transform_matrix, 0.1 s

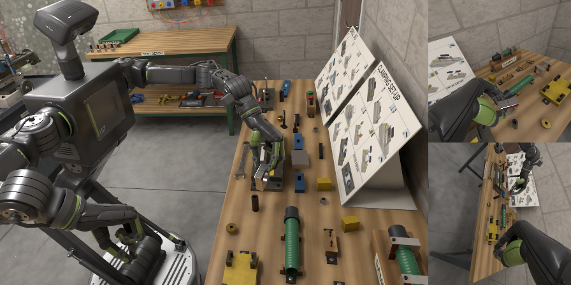R 453 -450 201, 35 -20 -91, 40 91 -4, 0, tips 14 39 123, 17 50 125, 6 44 68, -10 42 60, -21 41 55. L 622 -69 149, -6 -43 -90, -99 15 -1, 14, tips 15 -33 124, 24 -62 125, 6 -62 125, -10 -42 56, -22 -41 51. Base. Camera 795 -768 703, -34 77 -54, 94 33 -12
right matrix: -0.844 0.404 0.354 0.453 0.355 0.914 -0.196 -0.450 -0.402 -0.039 -0.915 0.201; gripper: 0.000; thumb: 0.014 0.039 0.123; index: 0.017 0.050 0.125; middle: 0.006 0.044 0.068; ring: -0.010 0.042 0.060; little: -0.021 0.041 0.055
left matrix: -0.139 -0.989 -0.057 0.622 -0.888 0.150 -0.434 -0.069 0.438 -0.009 -0.899 0.149; gripper: 0.014; thumb: 0.015 -0.033 0.124; index: 0.024 -0.062 0.125; middle: 0.006 -0.062 0.125; ring: -0.010 -0.042 0.056; little: -0.022 -0.041 0.051
base: 0.000 0.000 0.000

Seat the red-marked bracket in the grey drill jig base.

right matrix: -0.843 0.404 0.354 0.453 0.355 0.914 -0.196 -0.450 -0.403 -0.040 -0.914 0.201; thumb: 0.015 0.041 0.123; index: 0.017 0.047 0.124; ring: -0.010 0.041 0.059; little: -0.022 0.041 0.054
left matrix: -0.121 -0.992 -0.032 0.611 -0.934 0.125 -0.334 -0.017 0.335 -0.010 -0.942 0.150; gripper: 0.000; thumb: 0.017 -0.053 0.117; index: 0.022 -0.052 0.122; middle: 0.006 -0.053 0.121; ring: -0.010 -0.044 0.056; little: -0.022 -0.042 0.050
